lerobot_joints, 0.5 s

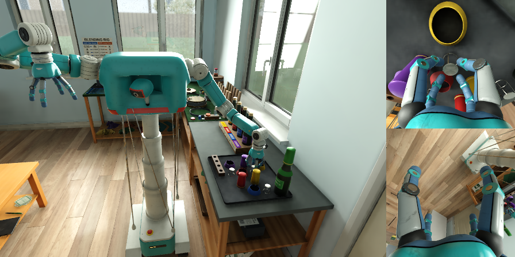R joints 82 81 -52 116 -68 105 148, 367 -317 548, 0 0 -100, 0 100 0, 126, tips 0 -73 123, 72 0 123, 0 72 123, -72 0 123. L joints -13 34 20 80 -143 82 49, 216 602 48, -2 -1 -100, 26 97 -1, 36, tips 0 25 123, 25 0 123, 0 -25 123, -26 0 123. Torso joints 584. Base. Camera 1176 82 793, -89 14 -44, 14 99 2
{"right_j1.pos": 82.4, "right_j2.pos": 81.1, "right_j3.pos": -51.5, "right_j4.pos": 116.3, "right_j5.pos": -67.8, "right_j6.pos": 105.3, "right_j7.pos": 148.3, "right_grip.pos": 100, "right_thumb_x.pos": 0.0, "right_thumb_y.pos": -72.6, "right_thumb_z.pos": 123.2, "right_index_x.pos": 72.4, "right_index_y.pos": 0.0, "right_index_z.pos": 123.3, "right_middle_x.pos": 0.0, "right_middle_y.pos": 72.4, "right_middle_z.pos": 123.3, "right_ring_x.pos": -72.4, "right_ring_y.pos": 0.0, "right_ring_z.pos": 123.3, "left_j1.pos": -13.2, "left_j2.pos": 33.9, "left_j3.pos": 19.8, "left_j4.pos": 80.2, "left_j5.pos": -143.3, "left_j6.pos": 81.9, "left_j7.pos": 48.8, "left_grip.pos": 29, "left_thumb_x.pos": 0.0, "left_thumb_y.pos": 24.8, "left_thumb_z.pos": 123.2, "left_index_x.pos": 25.0, "left_index_y.pos": 0.0, "left_index_z.pos": 122.8, "left_middle_x.pos": 0.0, "left_middle_y.pos": -25.0, "left_middle_z.pos": 123.0, "left_ring_x.pos": -25.6, "left_ring_y.pos": 0.0, "left_ring_z.pos": 122.6, "t1.pos": 583.8, "forward.pos": 0.0, "left.pos": 0.0, "turn_left.pos": 0.0}

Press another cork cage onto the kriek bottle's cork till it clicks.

{"right_j1.pos": 82.4, "right_j2.pos": 81.2, "right_j3.pos": -51.5, "right_j4.pos": 116.3, "right_j5.pos": -67.8, "right_j6.pos": 105.3, "right_j7.pos": 148.3, "right_grip.pos": 100, "right_thumb_x.pos": 0.0, "right_thumb_y.pos": -72.5, "right_thumb_z.pos": 123.2, "right_index_x.pos": 72.3, "right_index_y.pos": 0.0, "right_index_z.pos": 123.3, "right_middle_x.pos": 0.0, "right_middle_y.pos": 72.3, "right_middle_z.pos": 123.3, "right_ring_x.pos": -72.3, "right_ring_y.pos": 0.0, "right_ring_z.pos": 123.3, "left_j1.pos": -13.1, "left_j2.pos": 33.7, "left_j3.pos": 19.6, "left_j4.pos": 79.8, "left_j5.pos": -143.4, "left_j6.pos": 81.4, "left_j7.pos": 48.7, "left_grip.pos": 19, "left_thumb_x.pos": 0.0, "left_thumb_y.pos": 18.0, "left_thumb_z.pos": 123.1, "left_index_x.pos": 20.5, "left_index_y.pos": 0.0, "left_index_z.pos": 122.9, "left_middle_x.pos": 0.0, "left_middle_y.pos": -19.4, "left_middle_z.pos": 123.1, "left_ring_x.pos": -20.8, "left_ring_y.pos": 0.0, "left_ring_z.pos": 122.7, "t1.pos": 583.8, "forward.pos": -0.1, "left.pos": 0.0, "turn_left.pos": 0.0}
